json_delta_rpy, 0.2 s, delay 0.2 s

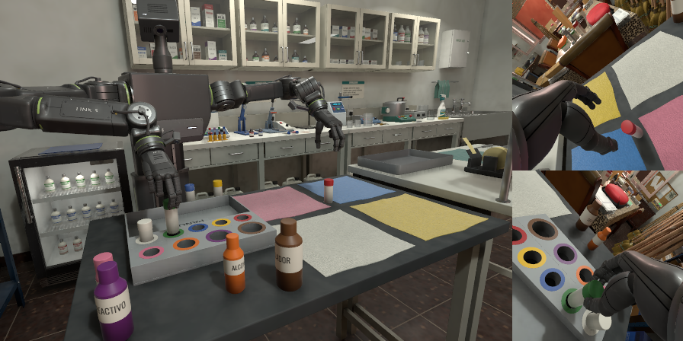R 471 -166 117, -1 1 -100, 100 0 -1, 23, tips 13 21 104, 20 56 106, 5 57 105, -9 35 47, -18 34 43. L 494 339 183, 0 0 -100, -100 0 0, 60, tips 13 -4 105, 20 -76 106, 5 -76 105, -8 -34 56, -18 -33 50. Base. Camera 1075 -366 327, -78 57 -23, 60 80 -4

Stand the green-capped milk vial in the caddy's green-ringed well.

{"right": {"position": {"x": 0.1, "y": -0.1, "z": -4.4}, "grip": 0.10}}
